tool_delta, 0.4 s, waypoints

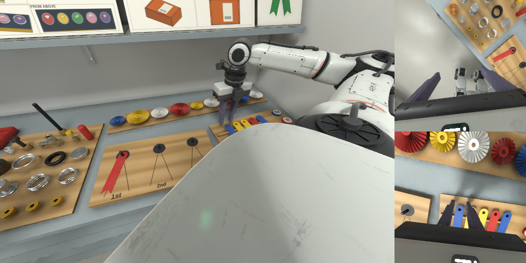R 124 373 435, 0 100 1, 93 0 36, 34. L -367 166 -43, 0 100 0, 35 0 94, 128. Base. Head -52 46. Camera 413, 0 72 70, 100 0 0

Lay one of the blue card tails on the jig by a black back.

R499500512500500500500 L500500500 B500500500 E500500
